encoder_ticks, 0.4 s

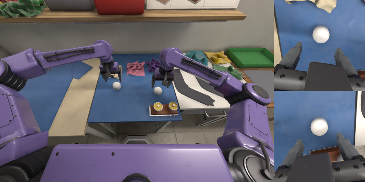R joints 80 45 105 110 -50 -125 109, 463 -148 97, 0 0 -100, -2 -100 0, 85. L joints 113 40 67 100 -44 -96 84, 507 154 105, 0 0 -100, 0 -100 0, 85. Torso joints 623. Base. Head 0 57. Camera 120 0 565, 54 0 -84, 0 -100 0
2963,2559,3244,3302,1483,626,3289,85,3336,2501,2815,3186,1542,958,3009,85,623,0,0,2048,2048,2701

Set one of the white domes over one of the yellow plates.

2935,2554,3241,3287,1440,649,3259,82,3307,2486,2808,3165,1513,986,2986,82,623,0,0,2048,2050,2701
